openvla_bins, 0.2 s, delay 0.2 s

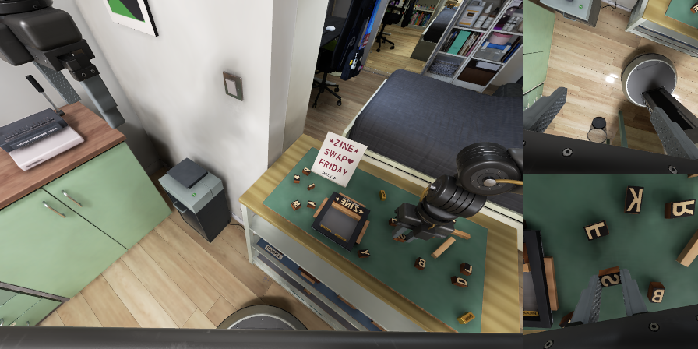R 410 178 599, -1 64 77, 94 27 -22, 25. L -266 -107 319, 0 64 77, 85 41 -33, 110. Camera 627, 0 -64 -77

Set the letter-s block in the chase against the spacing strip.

105 117 133 128 85 77 33 128 128 128 128 128 128 255
